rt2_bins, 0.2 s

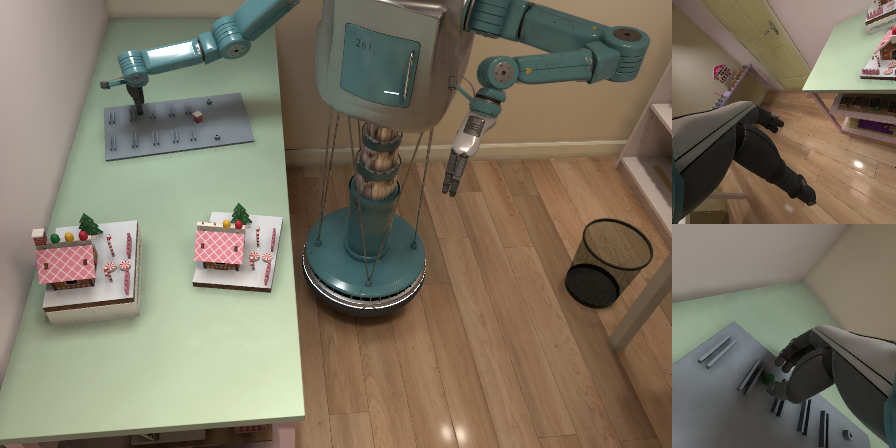R 247 -710 46, 0 0 -100, -78 -63 0, 25, tips 15 27 124, 24 67 125, 7 67 126. L 412 294 313, 0 0 -100, -100 0 0, 96, tips 15 12 123, 21 -106 124, 4 -106 125. Base. Camera 1407 399 1162, -64 -24 -73, -41 91 6

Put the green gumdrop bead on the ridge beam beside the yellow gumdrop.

0 128 128 117 127 127 128 189 128 128 128 128 128 128 128 128 128 128 128 128 128 128 128 0 128 128 128 128 128 128 128 128 128 128 128 128
